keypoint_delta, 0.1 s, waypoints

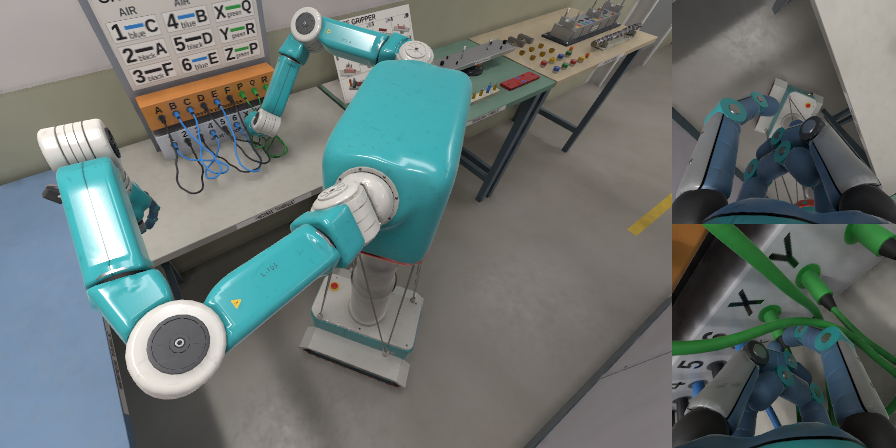R -299 701 1018, -44 53 72, 29 85 -45, 0, tips 0 18 95, 8 0 121, 0 -16 67, -8 0 121. L -359 481 368, -16 98 14, -75 -21 63, 0, tips 0 -18 95, 15 0 123, 0 16 67, -15 0 123. Base. Camera 1597, 1 78 62, 100 -1 0

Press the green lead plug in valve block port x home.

R495500509499500500499500500t500505489i486500491m500500509r514500491 L499500502t500494490i500500500m500501509r500500500 B500500500
